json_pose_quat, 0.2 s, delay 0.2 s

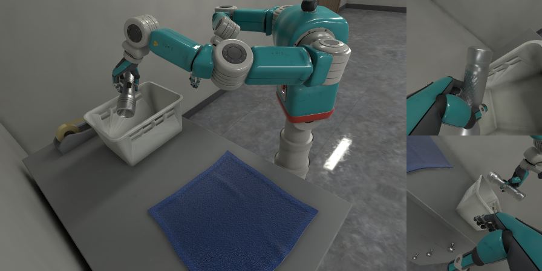R 315 -13 111, 12 8 -99, 84 53 14, 63, tips 10 -8 81, 14 69 82, 3 70 83, -8 70 80, -19 69 68. L 509 96 180, 0 5 -100, -97 23 1, 10, tips 10 -20 81, 13 -40 81, -1 -40 82, -9 -44 80, -19 -42 72. Camera 301 655 476, 5 -75 -65, -99 3 -11
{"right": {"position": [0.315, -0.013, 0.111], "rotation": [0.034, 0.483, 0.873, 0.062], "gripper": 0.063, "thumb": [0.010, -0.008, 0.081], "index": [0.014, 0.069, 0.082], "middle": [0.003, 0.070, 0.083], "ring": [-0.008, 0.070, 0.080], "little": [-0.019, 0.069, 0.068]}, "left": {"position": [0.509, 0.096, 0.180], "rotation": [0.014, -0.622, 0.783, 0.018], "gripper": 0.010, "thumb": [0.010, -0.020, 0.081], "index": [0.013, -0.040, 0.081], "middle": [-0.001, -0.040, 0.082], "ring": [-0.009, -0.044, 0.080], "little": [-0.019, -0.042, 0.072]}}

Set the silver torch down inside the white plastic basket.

{"right": {"rotation": [0.035, 0.483, 0.873, 0.062]}, "left": {"position": [0.512, 0.096, 0.125], "rotation": [0.029, -0.557, 0.829, 0.047], "gripper": 0.000, "thumb": [0.012, -0.055, 0.058], "index": [0.013, -0.022, 0.073], "middle": [0.003, -0.029, 0.075], "ring": [-0.007, -0.035, 0.077], "little": [-0.016, -0.037, 0.071]}}
